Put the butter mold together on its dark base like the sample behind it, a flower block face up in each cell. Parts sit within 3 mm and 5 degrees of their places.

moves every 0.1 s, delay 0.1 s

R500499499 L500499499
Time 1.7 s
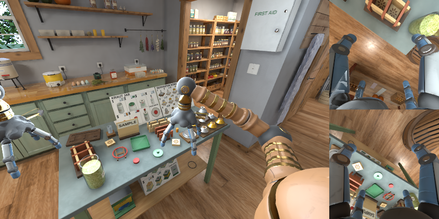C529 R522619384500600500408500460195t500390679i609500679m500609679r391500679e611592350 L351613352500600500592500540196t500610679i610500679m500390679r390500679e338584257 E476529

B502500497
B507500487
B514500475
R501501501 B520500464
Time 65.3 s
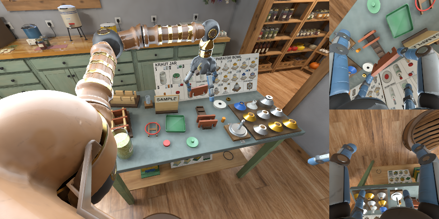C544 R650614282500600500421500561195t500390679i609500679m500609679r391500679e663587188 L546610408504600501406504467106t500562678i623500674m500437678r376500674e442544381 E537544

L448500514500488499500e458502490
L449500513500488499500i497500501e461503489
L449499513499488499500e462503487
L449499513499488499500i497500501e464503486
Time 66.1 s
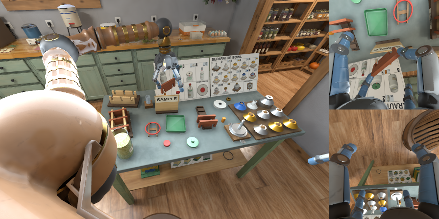C544 R650614282500600500421500561195t500390679i609500679m500609679r391500679e663587188 L501610421509600503425509434106t500562678i617500677m500437678r376500674e403545368 E537544

L449499513500488499500e472504482
L449500513500488499500e475502482
L449499513500488499500e477501482
L449499512500487499500e479503483
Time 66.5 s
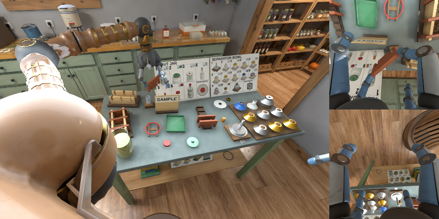C544 R650614282500600500421500561195t500390679i609500679m500609679r391500679e663587188 L478610428511599504440510421106t500562678i616500677m500437678r376500674e389547359 E537544

L450499512500487499500e481504484
L450499513500488499500e483505485
L449499513500488499500e484502484
L449499512500488499500e487502487
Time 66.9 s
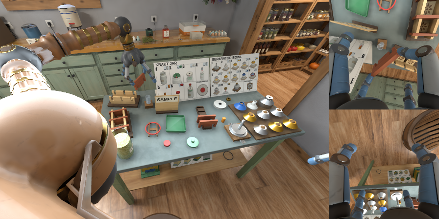C544 R650614283500600500421500561195t500390679i609500679m500609679r391500679e663587188 L455610434512599506457511411106t500562678i616500677m500437678r376500674e379549350 E537544

L450498512500487499500e488502487
L453500512500487499500e490503489
L456503511501487499500e491507491
L464514509501488499500e492510492
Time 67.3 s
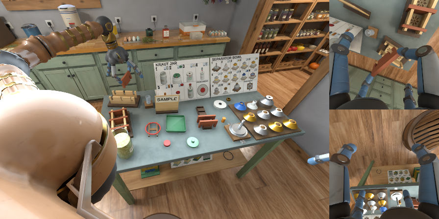C544 R650614283500600500421500561195t500390679i609500679m500609679r391500679e663587188 L433610441513599508475511404106t500562678i616500677m500437678r376500674e373550344 E537544

L472526506500490499500e494514495
L485535502500492499500e496520499
L495538500501493500500e497522500
L499534499501495500500e498517499
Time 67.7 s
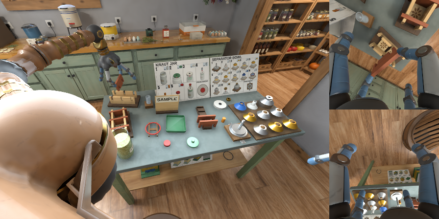C544 R651614283500600500421500561195t500390679i609500679m500609679r391500679e664587189 L421621444515598510491511401106t500562678i616500677m500437678r376500674e370557341 E537544

L500526498501497500500
L501516498500498500500
L501508498
L500503498
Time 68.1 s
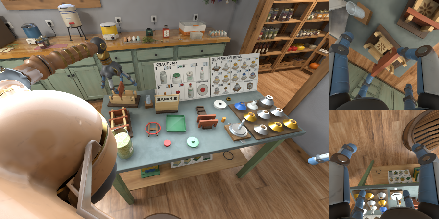C544 R651614283500600500421500561195t500390679i609500679m500609679r391500679e664586188 L420634444514598511497511401106t500562678i616500677m500437678r376500674e369563340 E537544

hold
hold
hold
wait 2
L502498499
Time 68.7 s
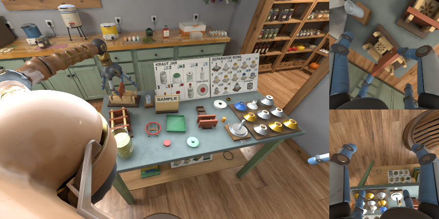C544 R650614283500600500421500561195t500390679i609500679m500609679r391500679e663587189 L420635444514598511497511401106t500562678i616500677m500437678r376500674e369563340 E537544

hold
L501498498
hold
hold
hold
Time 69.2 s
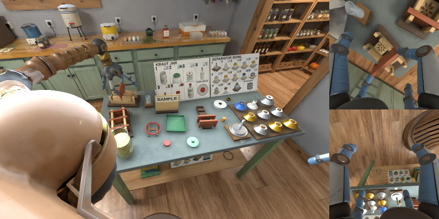C544 R650614283500600500421500561195t500390679i609500679m500609679r391500679e664587189 L421635444514598511497511401106t500562678i616500677m500437678r376500674e369563340 E537544

L500499499501499500500
L500500499
L500502499501499499500
L500503499
L500502499
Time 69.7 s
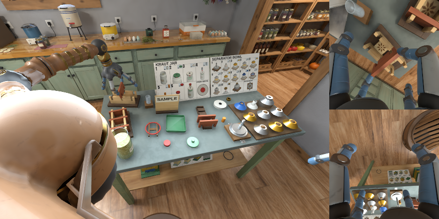C544 R650614283500600500421500561195t500390679i609500679m500609679r391500679e663587189 L421635444514598512499512401106t500562678i616500677m500437678r376500674e368564340 E537544

L501500500
L501501499
L501502497
L501502497
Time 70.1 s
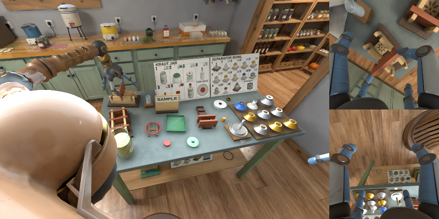C544 R650614283500600500421500561195t500390679i609500679m500609679r391500679e663587189 L421637445515598512499512401106t500562678i616500677m500437678r376500674e369565340 E537544

L500502499
L500502500
L500501500
L500501501497501501500
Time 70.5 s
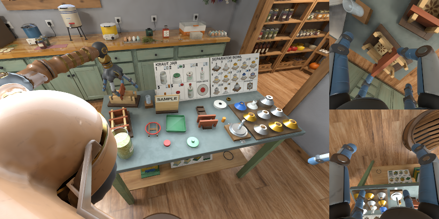C544 R650614283500600500421500561195t500390679i609500679m500609679r391500679e664587189 L421638445515598512499512401106t500562678i616500677m500437678r376500674e369566340 E537544

L500502502494501501500
L501503503493501500500
L500503502494501500500
L500503501496500501500e510499511
